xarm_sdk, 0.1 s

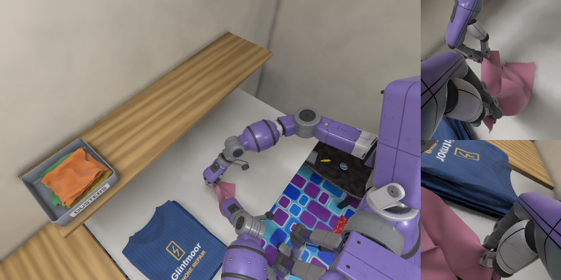R 541 129 890, -4 3 -100, 31 95 1, 0, tips 16 35 124, 21 48 125, 4 45 124, -13 47 122. L 389 186 938, -8 -5 -100, -94 33 6, 0, tips 12 -55 120, 21 -41 122, 0 -56 128, -13 -47 121. Base. Camera 304 435 1826, 36 -42 -83, -76 -65 0
right.set_servo_cartesian([540.7, 128.7, 889.6, 179.3, -2.5, 161.9])
right.set_gripper_position(0)
right.move_thumb(16.1, 35.4, 123.6)
right.move_index(21.2, 47.5, 124.7)
right.move_middle(4.3, 45.0, 124.3)
right.move_ring(-12.8, 47.1, 122.0)
left.set_servo_cartesian([389.2, 186.4, 938.0, 176.8, -4.3, -109.2])
left.set_gripper_position(0)
left.move_thumb(11.9, -54.6, 120.4)
left.move_index(20.6, -41.5, 122.1)
left.move_middle(0.2, -55.6, 127.9)
left.move_ring(-12.7, -46.7, 121.2)
base.move(0.0, 0.0, 0.0)

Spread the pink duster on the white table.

right.set_servo_cartesian([552.7, 107.3, 914.6, 178.3, -2.8, 155.4])
right.move_thumb(21.1, 76.4, 100.6)
right.move_index(18.1, 22.9, 110.3)
right.move_middle(5.3, 34.1, 117.7)
left.set_servo_cartesian([404.2, 195.3, 956.9, 179.0, -4.6, -110.9])
left.move_thumb(20.6, -86.0, 99.1)
left.move_index(17.6, -23.3, 111.1)
left.move_middle(5.5, -37.1, 117.7)
left.move_ring(-12.7, -46.6, 121.1)
base.move(0.1, -0.2, 0.0)
